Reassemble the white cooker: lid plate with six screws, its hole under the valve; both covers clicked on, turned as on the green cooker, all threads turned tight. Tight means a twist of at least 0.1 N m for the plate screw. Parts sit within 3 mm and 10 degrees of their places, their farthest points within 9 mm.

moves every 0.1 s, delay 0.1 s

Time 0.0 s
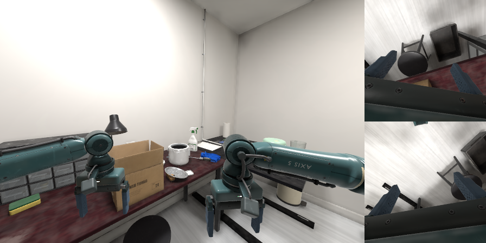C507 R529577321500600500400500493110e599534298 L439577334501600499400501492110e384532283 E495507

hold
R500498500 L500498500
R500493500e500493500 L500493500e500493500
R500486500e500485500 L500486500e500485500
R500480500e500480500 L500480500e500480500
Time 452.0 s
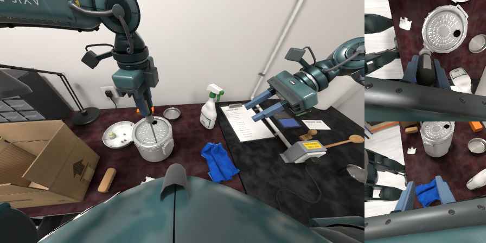C547 R548563320429571498496500600042e627538261 L471559319500600499517501598027e401497293 E498547

L500504500
L500504500
L500504499
L500504499
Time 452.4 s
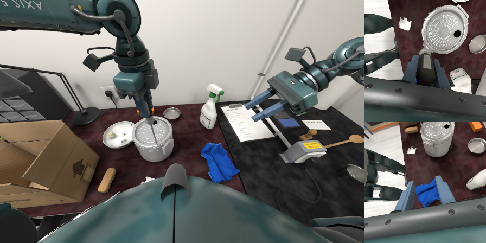C547 R548563320429571498496500600042e628538261 L471561319500600499517501598027e401498293 E498547

L500500500
hold
hold
hold
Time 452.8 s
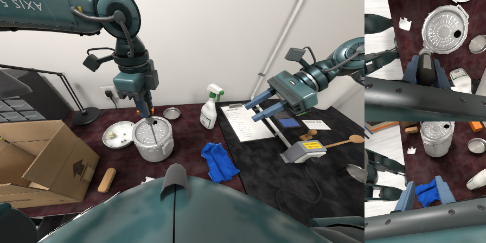C547 R548563320429571498496500600042e628538261 L471561319500600499517501598027e401498293 E498547

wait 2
L500500500500501500500
L500502500500512500500
L500504501500525499500
L500506501500531499500
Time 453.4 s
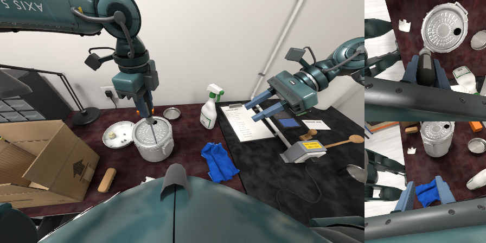C547 R548563320429571498496500600042e627538261 L471561319500600499530501596027e401498294 E498547

L501507501500532500500
L501507501500533500500
L501507502500533499500
L500507502500525499500
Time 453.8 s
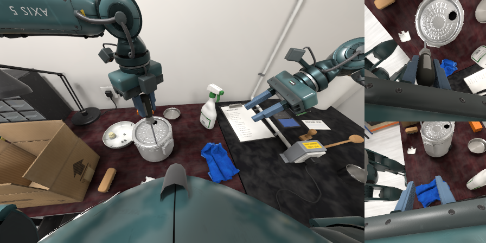C547 R548563320429571498496500600042e627538261 L471561320499600499570501571027e400502296 E498547

L500507501500516499500
L500507501500512499500
L500507501500511499500
L501507501500511499500
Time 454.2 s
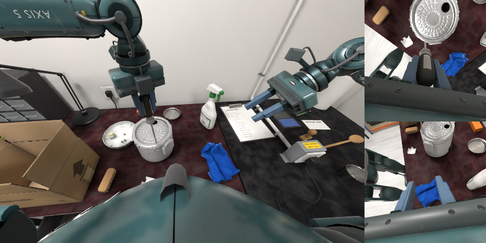C547 R548563320429571498496500600042e627538261 L471561320500600498585501552027e400504297 E498547

L501506501500512499500
L501506501500519499500
L501507501500527499500
L501507501500532499500
